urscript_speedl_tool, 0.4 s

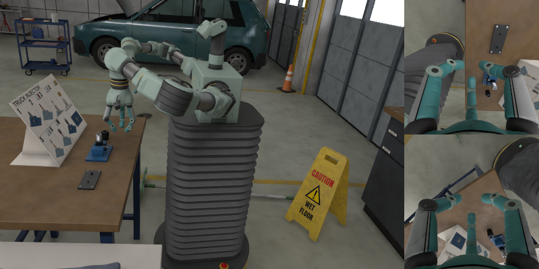R -353 558 1697, 0 100 1, 50 0 -87, 43, tips 0 -30 146, 26 15 146, -26 15 146. L -253 489 1059, 0 100 0, -80 0 -60, 33, tips 0 24 146, 21 -12 147, -22 -13 147. Base. Camera 711, 4 42 91, 100 -8 0

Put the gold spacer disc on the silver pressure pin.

speedl(in_tool([0.003, -0.003, 0.001, 0.00, 0.00, 0.00]), a=5) # right
rq_move(177) # right
set_thumb([0.000, 0.000, 0.000]) # right
set_index([0.000, 0.000, 0.000]) # right
set_middle([0.000, 0.000, 0.000]) # right
speedl(in_tool([-0.004, -0.003, -0.002, 0.00, 0.00, 0.00]), a=5) # left
rq_move(194) # left
set_thumb([0.000, 0.000, 0.000]) # left
set_index([0.000, 0.000, 0.000]) # left
set_middle([0.000, 0.000, 0.000]) # left
set_base([-0.014, -0.173, 0.433])
